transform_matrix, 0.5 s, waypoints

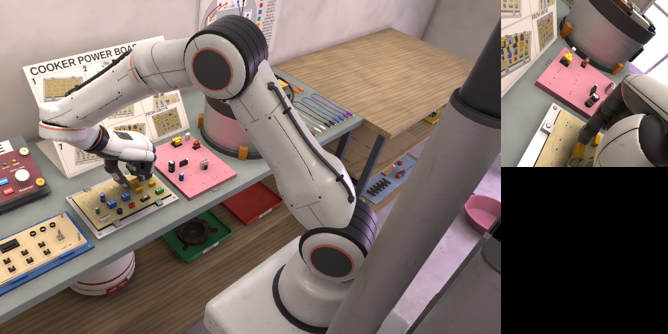R 605 81 31, -1 -8 -100, -4 -100 8, 8, tips 21 47 176, 22 89 178, 10 64 89, -14 61 80, -31 60 72. Base. Camera -111 488 780, 49 -60 -64, -69 -71 15
matrix: 0.999 -0.044 -0.007 0.605 -0.044 -0.996 -0.077 0.081 -0.003 0.077 -0.997 0.031; gripper: 0.008; thumb: 0.021 0.047 0.176; index: 0.022 0.089 0.178; middle: 0.010 0.064 0.089; ring: -0.014 0.061 0.080; little: -0.031 0.060 0.072
base: 0.000 0.000 0.000

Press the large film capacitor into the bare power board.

matrix: 0.999 -0.054 -0.008 0.605 -0.054 -0.996 -0.075 0.081 -0.004 0.076 -0.997 0.035; gripper: 0.000; thumb: 0.023 0.051 0.175; index: 0.022 0.082 0.177; middle: 0.009 0.063 0.089; ring: -0.014 0.061 0.079; little: -0.030 0.059 0.073
